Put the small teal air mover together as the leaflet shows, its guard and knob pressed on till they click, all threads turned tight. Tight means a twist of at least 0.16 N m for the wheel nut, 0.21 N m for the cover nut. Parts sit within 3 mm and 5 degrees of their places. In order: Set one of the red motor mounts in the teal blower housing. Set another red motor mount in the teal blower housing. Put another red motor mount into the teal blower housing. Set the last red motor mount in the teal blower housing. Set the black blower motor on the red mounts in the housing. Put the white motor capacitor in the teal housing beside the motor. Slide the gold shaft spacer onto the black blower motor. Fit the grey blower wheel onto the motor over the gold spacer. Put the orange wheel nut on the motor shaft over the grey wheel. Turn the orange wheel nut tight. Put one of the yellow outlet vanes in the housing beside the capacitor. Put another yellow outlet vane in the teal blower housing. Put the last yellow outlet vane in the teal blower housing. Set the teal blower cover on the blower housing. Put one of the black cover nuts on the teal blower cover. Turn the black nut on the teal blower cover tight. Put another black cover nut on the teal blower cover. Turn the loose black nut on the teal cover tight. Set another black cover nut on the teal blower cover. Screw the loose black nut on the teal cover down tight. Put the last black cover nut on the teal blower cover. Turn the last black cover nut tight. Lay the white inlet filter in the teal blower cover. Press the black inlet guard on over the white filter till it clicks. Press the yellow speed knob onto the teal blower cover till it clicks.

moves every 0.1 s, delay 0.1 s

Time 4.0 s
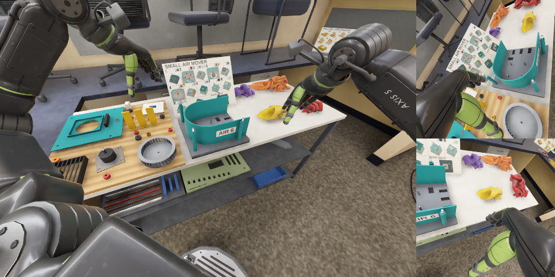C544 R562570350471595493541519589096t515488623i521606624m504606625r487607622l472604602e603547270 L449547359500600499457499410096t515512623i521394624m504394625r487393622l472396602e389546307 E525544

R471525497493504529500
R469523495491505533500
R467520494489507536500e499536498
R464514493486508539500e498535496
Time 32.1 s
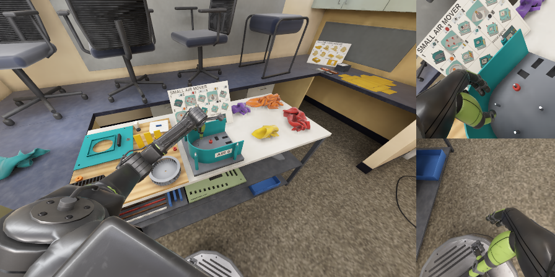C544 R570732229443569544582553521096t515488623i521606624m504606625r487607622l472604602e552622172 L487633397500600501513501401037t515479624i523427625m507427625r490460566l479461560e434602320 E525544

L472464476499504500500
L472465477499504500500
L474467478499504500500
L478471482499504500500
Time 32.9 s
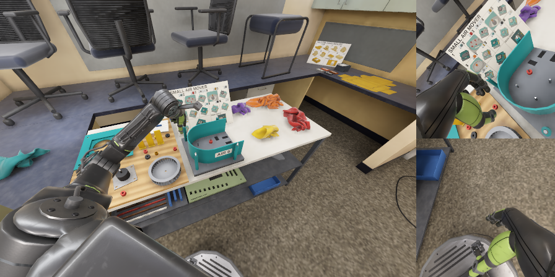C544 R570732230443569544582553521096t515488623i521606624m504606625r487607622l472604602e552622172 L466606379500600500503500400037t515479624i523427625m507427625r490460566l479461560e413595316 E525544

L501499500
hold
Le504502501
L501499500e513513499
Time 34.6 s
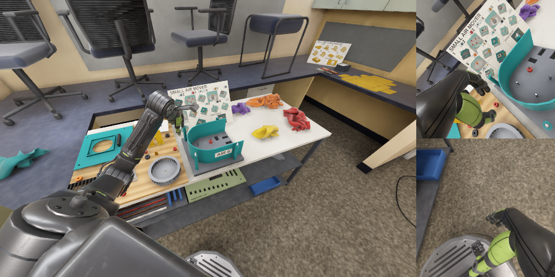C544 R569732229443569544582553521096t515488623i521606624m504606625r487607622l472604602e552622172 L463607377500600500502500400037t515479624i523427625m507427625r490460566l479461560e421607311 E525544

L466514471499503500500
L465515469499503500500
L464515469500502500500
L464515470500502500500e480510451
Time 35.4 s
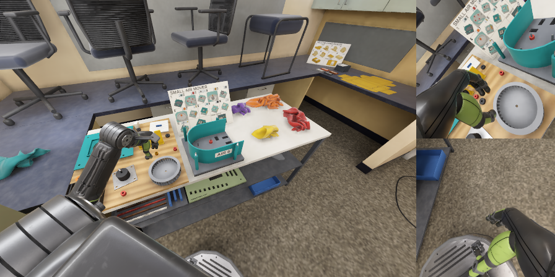C544 R570732230443569544582553521096t515488623i521606624m504606625r487607622l472604602e552623172 L436619354500600500495500400037t515479624i523427625m507427625r490460566l479461560e402614274 E525544

L464515470499502500500
L464516470499502500500
L464516470499502501500
L465516470500502501500
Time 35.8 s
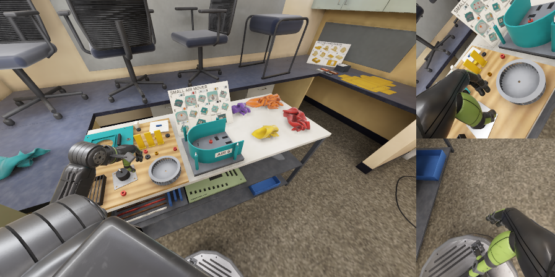C544 R570732230443569544582553521096t515488623i521606624m504606625r487607622l472604602e552622172 L419627339500600500490500400037t515479624i523427625m507427625r490460566l479461560e401615251 E525544

L467519472500502501500
L470525474499502500500e513497465
L479531482499502500500
L489536491
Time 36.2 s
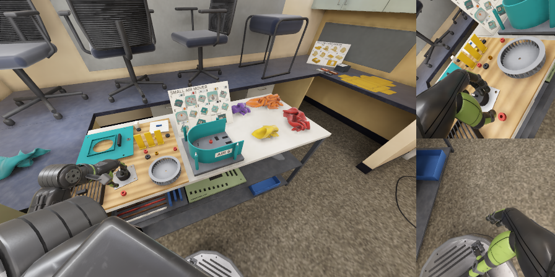C544 R570732230443569544582553521096t515488623i521606624m504606625r487607622l472604602e552623173 L404635327500600500487500401037t515479624i523427625m507427625r490460566l479461560e405613234 E525544

L497532497
L500524500
L501512501
hold
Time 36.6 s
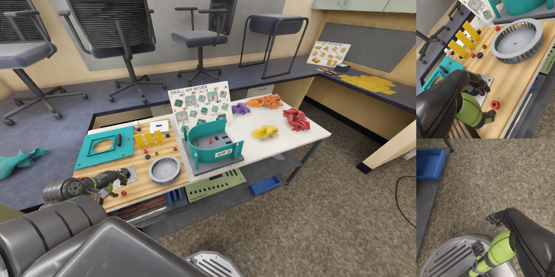C544 R570732230443569544582553521096t515488623i521606624m504606625r487607622l472604602e552623173 L401648325500600500486500401037t515479624i523427625m507427625r490460566l479461560e410615229 E525544

hold
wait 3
L502500501
L502500502
hold
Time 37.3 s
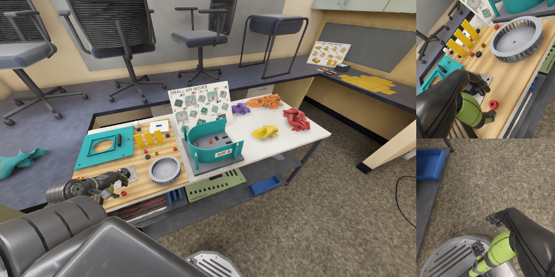C544 R570732230443569544582553521096t515488623i521606624m504606625r487607622l472604602e552623173 L401650325500600500486500401037t515479624i523427625m507427625r490460566l479461560e410615229 E525544

L501499501
hold
L500501500
L498507501501501500500
L497514502
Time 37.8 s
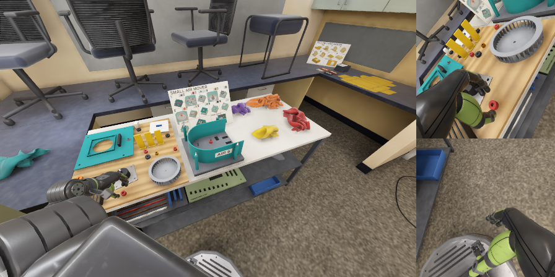C544 R570732230443569544582553521096t515488623i521606624m504606625r487607622l472604602e552623173 L401650325500600500486500401037t515479624i523427625m507427625r490460566l479461560e410615230 E525544

L498517502500501500500
L499515502t500496500i500503500m500505500
L500512501
L501508501t500496500i500503500m500505500
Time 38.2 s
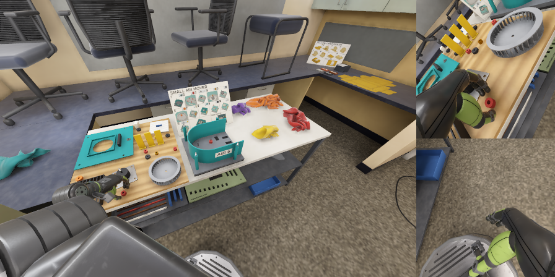C544 R570732230443569544582553521096t515488623i521606624m504606625r487607622l472604602e552623173 L400657326500600500484500401034t515478624i523429625m506429625r490460566l479461560e412616230 E525544

L501504500t500496501i500503501m500505500
Lt500497500i500503500m500505500
Lt500496500i500504500m500505500
Lt500495500i500505500m500505500
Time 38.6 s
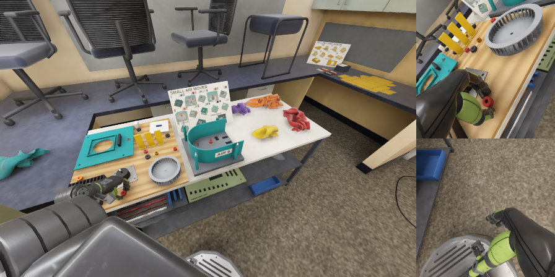C544 R570732230443569544582553521096t515488623i521606624m504606625r487607622l472604602e552623173 L400659325500600500484500401026t515474625i523432625m506435625r490460566l479461560e412616230 E525544

Lm500505500
Lt500496500i500504500m500505500
Lt500500499i500505500m500500499
Li500505500m500500499
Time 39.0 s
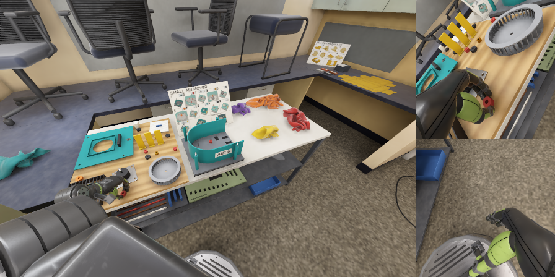C544 R570732230443569544582553521096t515488623i521606624m504606625r487607622l472604602e552623173 L400659325500600500484500401017t515471625i523437625m507439626r490460566l479461560e412616230 E525544

Li500505500
Li500505500
L501499501i500506500
Lt500496499i500501499m500502499
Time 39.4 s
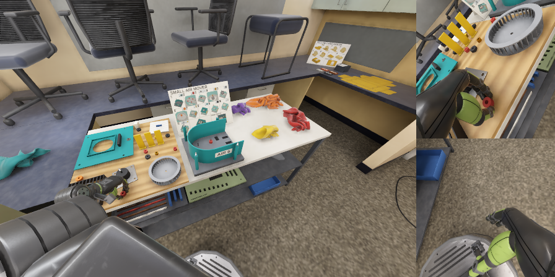C544 R570732230443569544582553521096t515488623i521606624m504606625r487607622l472604602e552623173 L400659325500600500484500401016t515472624i524442626m507439625r490460566l479461560e412616230 E525544

Lt501492499i499502499m500503499r500500498l500500498
Lt501493499i499500499r500500497
Li500503499l501500497
L501498501t501493498i500505498m499504498r500500497
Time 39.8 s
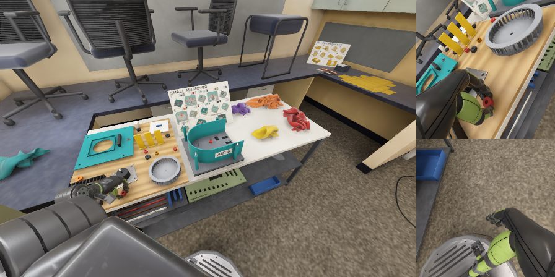C544 R570732230443569544582553521096t515488623i521606624m504606625r487607622l472604602e552623173 L400659325500600500484500401015t515470624i523442626m507439625r490460564l479461558e412616230 E525544

L501490501t501492498r500500497l501499497
L503481502500501500500
L515477508500505500500m500504499r500500497l500500498
L528476516500508500500l500500498
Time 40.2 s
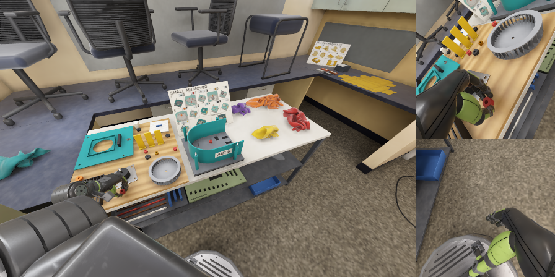C544 R570732230443569544582553521096t515488623i521606624m504606625r487607622l472604602e552623173 L400655326500600500484500401014t515470624i524443625m506440624r490460561l479460555e411616230 E525544

L537479522500511500500r500499497l500500498
L542483525500513500500e492506530
L545484526500514500500l500499498
L545484525500514500500
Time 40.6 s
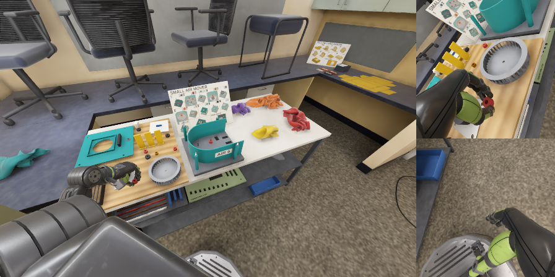C544 R570732230443569544582553521096t515488623i521606624m504606625r487607622l472604602e552622172 L417645335500600500467500406014t515470624i524443625m506440625r491459558l479460553e407616239 E525544

L545484525500514500500r499499499
L544484526500514500500t501491498l500499499
L544484526500514500500t501490497i498505498m500505498r499499499
L544485525500514499500t501488497r500499499
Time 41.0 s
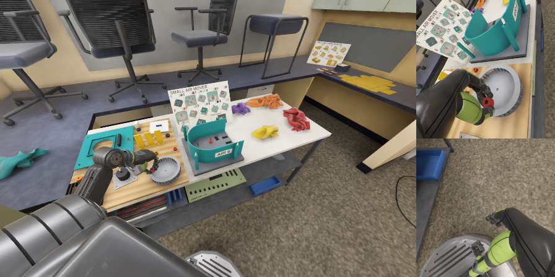C544 R570732230443569544582553521096t515488623i521606624m504606625r487607622l472604602e552622172 L433640345499600500450500413014t515470624i524443625m506440625r490458557l478459551e403617257 E525544

L545485525500514499500i498506498m500506498
L545484525500514500500r500499499e510497549
L545484526501514500500
L545484526501514500500
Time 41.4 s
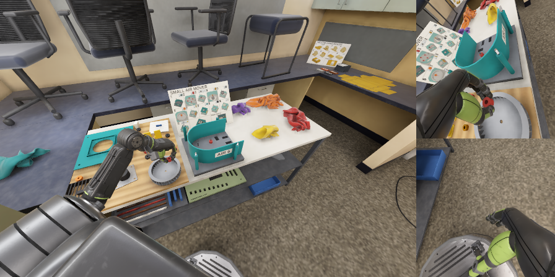C544 R570732230443570544582553521096t515488623i521606624m504606625r487607622l472604602e552622172 L452634355499600500433499426013t515470624i523443625m507440625r490458556l478458551e405616278 E525544

L545484525500514500500
L544484525500513499500
L545484525500513499500
L545485525501514499500
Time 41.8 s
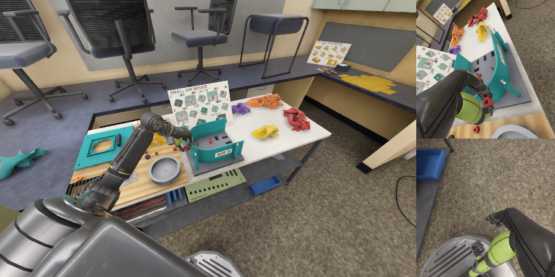C544 R570732229443569544582553521096t515488623i521606624m504606625r487607622l472604602e552622172 L473626367499600500418499442013t515470624i523443625m507440625r490457556l478458551e414612298 E525544

L544484525501514500500
L544485524501514500500
L545487524501514500500
L544492524500515500500
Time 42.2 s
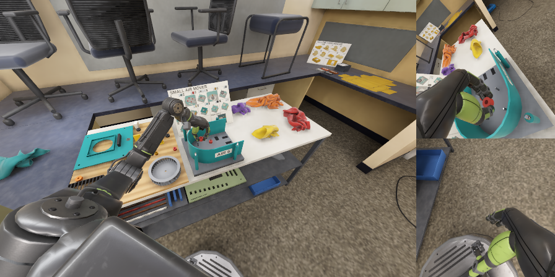C544 R570732229443569544582553521096t515488623i521606624m504606625r487607622l472604602e552622172 L491620378499600500408499461013t515470624i523443625m507440625r490457556l478458551e429606315 E525544

L540503522500514500500
L533518519501512499500
L523534513501507499500
L513545507
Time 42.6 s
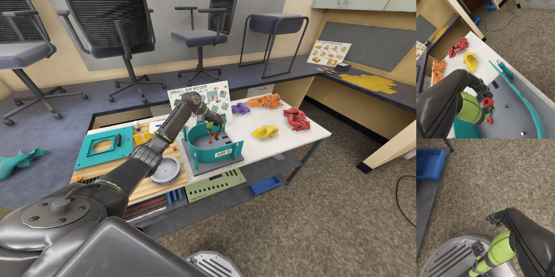C544 R569732229443569544582553521096t515488623i521606624m504606625r487607622l472604602e552622172 L507624387499600500402499479013t515470624i523443625m507440625r490457556l478458551e445598325 E525544

L505548502
L501546500
L498536499
L499526499t501489497i500505498
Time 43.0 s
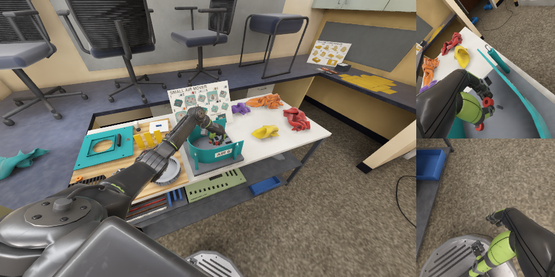C544 R569732229443569544582553521096t515488623i521606624m504606625r487607622l472604602e552622172 L509642389500600500402500480013t515470624i523443625m507440625r490457556l478458551e450602322 E525544

L500513499t501490498i500504499m499505498
Lt501492498i500503499m499504498
Li499503499
hold
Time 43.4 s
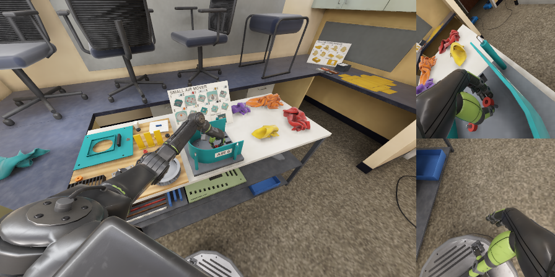C544 R569732229443569544582553521096t515488623i521606624m504606625r487607622l472604602e552622172 L509649388500600500402500480013t515470624i524443625m506440625r490457556l478458551e451604321 E525544

L499499500i499504499
hold
L499499500
L498499500
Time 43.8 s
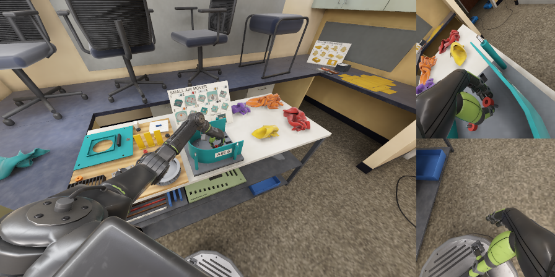C544 R569732229443569544582553521096t515488623i521606624m504606625r487607622l472604602e552622172 L509649388500600500402500480014t515470624i524443626m506440625r490457556l478458551e451604321 E525544

L498501500
L499503500
L500504499
L500505499
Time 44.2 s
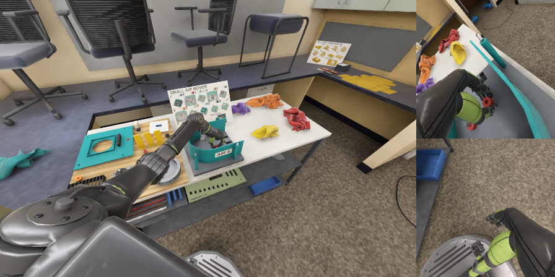C544 R569732229443569544582553521096t515488623i521606624m504606625r487607622l472604602e552622172 L509650389500600500402500480014t515470624i524443626m506440625r490457556l478458551e451604321 E525544

L499505499
L499505500
L500505500
L500505500
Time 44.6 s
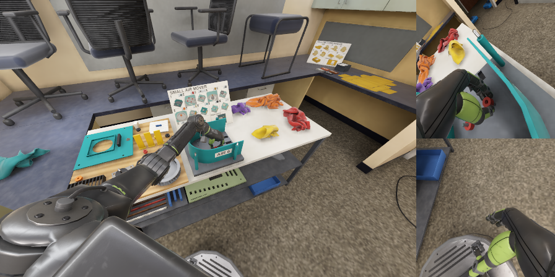C544 R569732229443569544582553521096t515488623i521606624m504606625r487607622l472604602e552622172 L509653389500600500402500480013t515470624i524443626m506440625r490457556l478458551e451604321 E525544

L499504499
L499504499
L499505499
L500505500
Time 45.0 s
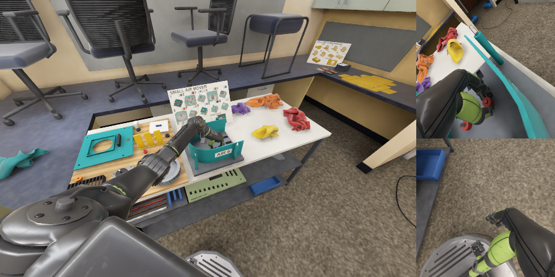C544 R569732229443569544582553521096t515488623i521606624m504606625r487607622l472604602e552622172 L509655389500600500402500480013t515470624i524443626m506440625r490457556l478458551e452604320 E525544

L500505500
L500503500501500500500
L499502499
L499502499
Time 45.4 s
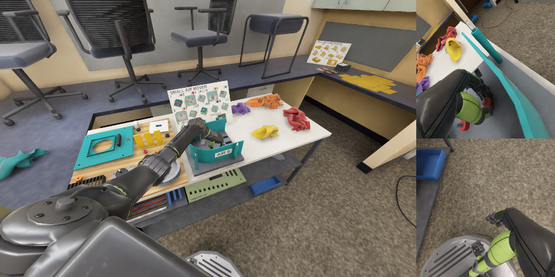C544 R569732229443569544582553521096t515488623i521606624m504606625r487607622l472604602e552622172 L509657389500600501402500480014t515470624i524443626m506440625r490457556l478458551e452605320 E525544

L499502500
L499502500
hold
hold
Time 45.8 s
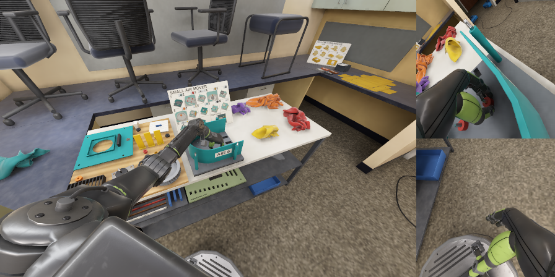C544 R569732229443569544582553521096t515488623i521606624m504606625r487607622l472604602e552622172 L509658389500600501402500480013t515470624i524443626m506440625r490457556l478458551e452605320 E525544

Lt500495499i499502499m500502499
Lt500501500i500501500m500501500
Lt500502500i500498500m500498500
Lt500504500i500496500m500496500
Lt500508500i501486500m500491500r500501502l500501501
L500500499t500507500i501485499m500492500r500502506l501503503
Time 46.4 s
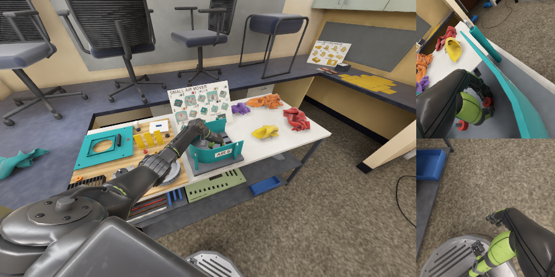C544 R569732229443569544582553521096t515488623i521606624m504606625r487607622l472604602e552622172 L509658389500600501402500480017t515472624i524441626m506438625r490457556l478458551e452605320 E525544

Lt500506500i500486499r500501504l501502505
Lt500504500i499491499r500502504
L500495500i499500500r500501505l500500502
L499485500i500504501l500499503
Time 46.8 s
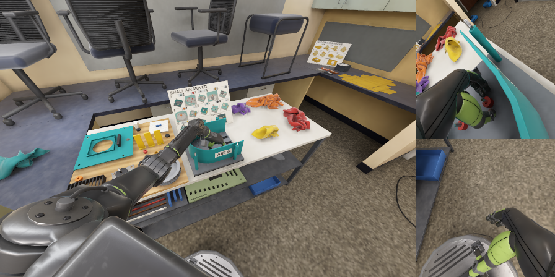C544 R569732229443569544582553521096t515488623i521606624m504606625r487607622l472604602e552622172 L509658389500600501402500480036t515478624i524425624m506430625r490459560l479461555e452605320 E525544

L499472500t500498500i500505501r500499503l500500503
L500460500t500496500r500500502
L498453500i500502500
L494449500r500500501l500500501
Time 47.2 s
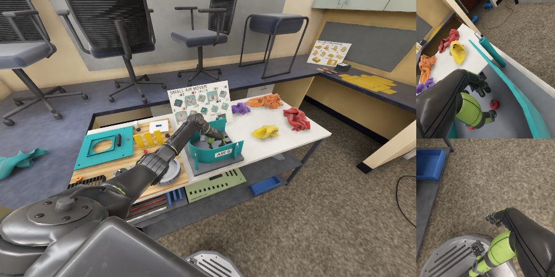C544 R569732229443569544582553521096t515488623i521606624m504606625r487607622l472604602e552622172 L509648389500600501402500480034t515479624i524429625m506430625r490460565l478461558e450604321 E525544

L485453500501499500500t500502500i500498500m500497500
L473459501502496501500i500497500
L462469502502494501500
L454481502503492501500
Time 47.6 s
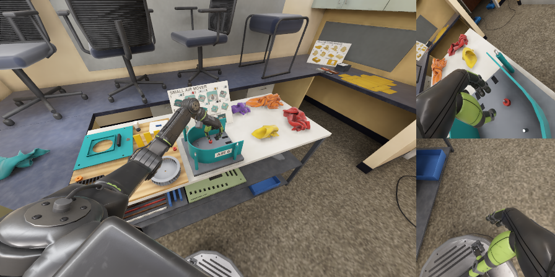C544 R569732229443569544582553521096t515488623i521606624m504606625r487607622l472604602e552622172 L502629389499600503403500477035t515478624i524428625m506428625r490460566l478461559e443600323 E525544

L450491502504491501500
L449497503504491501500e468505486
L449499503503492502500e470503486
L449501503503492502500e469502485
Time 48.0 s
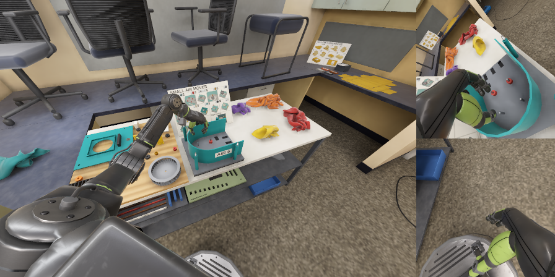C544 R570732229443569544582553521096t515488623i521606624m504606625r487607622l472604602e552622172 L482623391497600509406500465037t515479624i524427625m506427625r490460566l478461559e429601319 E525544

L449502503504492502500e469501484
L449505503504491502500
L455515502503492502500
L464529502502494501500
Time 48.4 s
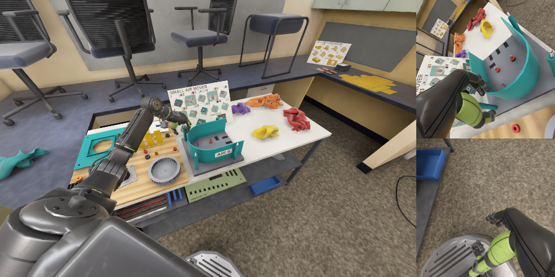C544 R570732229443569544582553521096t515488623i521606624m504606625r487607622l472604602e552622172 L460624392493599513411500454037t515479624i524427625m506427625r490460566l478461559e416602312 E525544

L477539501502497501500
L489543501
L498539500
L501530499
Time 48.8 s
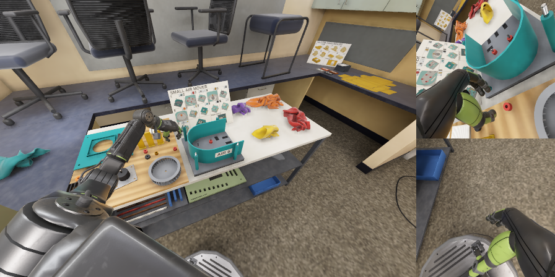C544 R570732229443570544582553521096t515488623i521606624m504606625r487607622l472604602e552622172 L448640393491598516414500449037t515479624i524427625m506427625r490460566l478461559e413606306 E525544

L501519499
hold
L501500500
hold
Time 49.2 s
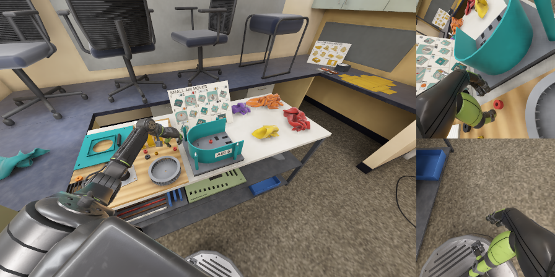C544 R570732229443569544582553521096t515488623i521606624m504606625r487607622l472604602e552622172 L448649393491598516414500449037t515479624i524427625m506427625r490460566l478461559e414608304 E525544

hold
hold
L501499499
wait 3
L500508500499499500500
L499516501
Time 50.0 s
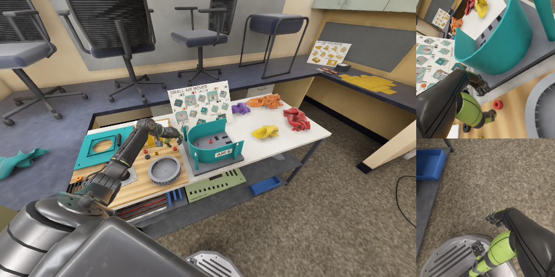C544 R570732229443569544582553521096t515488623i521606624m504606625r487607622l472604602e552622172 L448649393491598516414500449037t515479624i524427625m506427625r490460566l478461559e414608304 E525544

L499519501
L499515501t500495500i500505500m500505500
L500512499
L501508499i500505500
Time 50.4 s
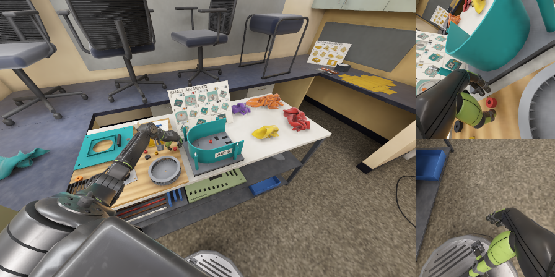C544 R570732229443569544582553521096t515488623i521606624m504606625r487607622l472604602e552622172 L448657393491599515414500448033t515477624i524429625m506429625r490460566l478461559e416609304 E525544

L501504499t500496500i500505500m500505500
Lt500497500i500505500
Lt500497500i500505500m500505500
Lt500496500i500501500m500505500
